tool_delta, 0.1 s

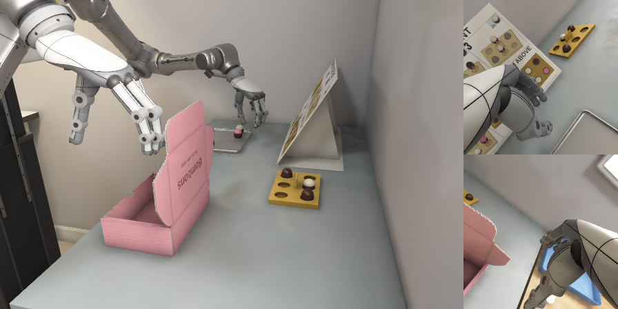R -166 163 471, 0 100 0, 97 0 -26, 104, tips 9 -10 133, 25 112 135, 7 113 135, -11 113 131. L 53 338 1111, 3 100 -2, -80 4 60, 36, tips 14 -24 134, 26 -77 136, 7 -76 135, -11 -44 71. Base. Camera 431, -1 38 93, 100 2 0

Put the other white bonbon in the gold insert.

R500500500 L460542503500500489499t500500500i500499500m500500500r500500500 B500500500
